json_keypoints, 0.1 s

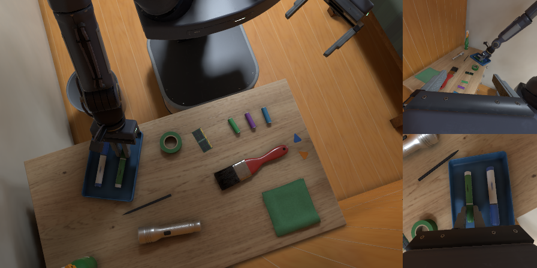R 467 -391 805, 40 -10 -91, -42 -90 -8, 16. L 403 109 1065, 35 -88 -33, -92 -38 3, 110. Camera 701 -241 1740, -22 8 -97, 32 95 0
{"right": {"points": [419.6, -378.8, 914.7, 475.0, -374.6, 806.8, 459.6, -407.3, 803.7]}, "left": {"points": [360.9, 214.5, 1104.1, 343.5, 84.4, 1066.8, 463.4, 134.4, 1062.9]}}

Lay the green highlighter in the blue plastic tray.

{"right": {"points": [419.5, -378.7, 915.1, 478.6, -366.7, 807.9, 456.1, -414.9, 803.5]}}
